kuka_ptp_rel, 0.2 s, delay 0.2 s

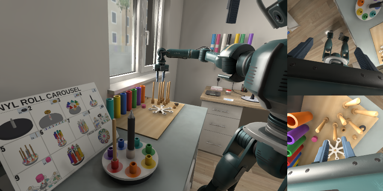R joints 75 110 -76 77 -85 91 -118, 207 -705 209, 0 0 -100, -100 8 0, 34. L joints 153 21 -121 80 -34 100 -132, 401 115 503, 0 0 -100, 0 -100 0, 110. Torso joints 428. Base. Camera 699 343 426, -31 -91 -29, -95 32 4

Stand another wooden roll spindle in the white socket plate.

R: PTP_REL {A1 0.28, A2 -0.10, A3 -3.95, A4 0.08, A5 0.72, A6 -3.63, A7 -0.13}
L: PTP_REL {A1 0.02, A2 0.10, A3 -0.02, A4 0.17, A5 -0.03, A6 -0.09, A7 0.03}
